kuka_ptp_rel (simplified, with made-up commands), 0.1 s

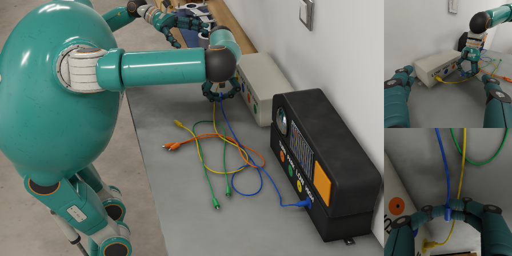R joints 105 42 -86 100 91 -69 -91, 462 1 38, 2 14 -99, -99 15 0, 5, tips 0 -12 129, 12 8 129, -12 11 130. L joints 6 45 18 140 -97 48 -113, 412 195 177, 64 -74 -22, -76 -65 -2, 126, tips 0 75 145, 12 -74 147, -12 -74 147. Torso joints 437. Base. Camera 42 -1700 1097, 15 82 -55, 98 -21 -4

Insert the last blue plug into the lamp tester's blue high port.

R: PTP_REL {A1 0.43, A2 -0.05, A3 -0.06, A4 0.31, A5 -0.29, A6 -0.12, A7 4.51}
R: GRIP(0.0)
L: PTP_REL {A1 0.02, A2 -0.01, A3 -0.07, A4 0.01, A5 -0.09, A6 0.00, A7 0.05}
